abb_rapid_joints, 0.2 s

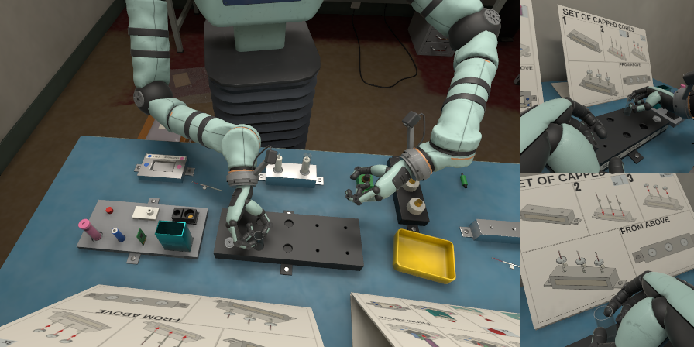R joints 29 16 -39 92 -6 -73 151, 576 -69 60, 66 50 -55, 61 -79 1, 8, tips 14 23 91, 15 53 92, 5 36 62. L joints 49 53 -56 81 146 -50 2, 497 119 107, -42 -71 -56, -86 50 1, 16, tips 14 -19 90, 14 -59 92, 5 -36 62. Torso joints 288. Camera 818 -95 618, -59 7 -81, 12 99 -1
T_ROB_R: MoveAbsJ [29.2,15.5,-39.3,91.7,-5.9,-72.8,150.5], vmax, fine, tool0;
T_ROB_R: g_MoveTo 8.4;
T_ROB_R: Set_thumb [14.1,23.4,91.0];
T_ROB_R: Set_index [14.7,52.5,92.1];
T_ROB_R: Set_middle [5.4,36.4,62.2];
T_ROB_L: MoveAbsJ [49.0,53.0,-56.4,81.2,145.8,-49.9,1.6], vmax, fine, tool0;
T_ROB_L: g_MoveTo 15.8;
T_ROB_L: Set_thumb [14.0,-19.4,90.4];
T_ROB_L: Set_index [14.0,-59.3,91.7];
T_ROB_L: Set_middle [5.5,-36.4,62.1];
Set_torso [288.4];

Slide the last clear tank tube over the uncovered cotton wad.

T_ROB_R: g_MoveTo 5.5;
T_ROB_R: Set_thumb [15.1,25.4,90.0];
T_ROB_R: Set_index [15.7,48.5,91.1];
T_ROB_R: Set_middle [5.4,36.4,59.2];
T_ROB_L: g_MoveTo 16.2;
T_ROB_L: Set_thumb [14.1,-19.1,90.4];
T_ROB_L: Set_index [14.0,-59.3,91.6];
T_ROB_L: Set_middle [5.5,-36.4,62.2];
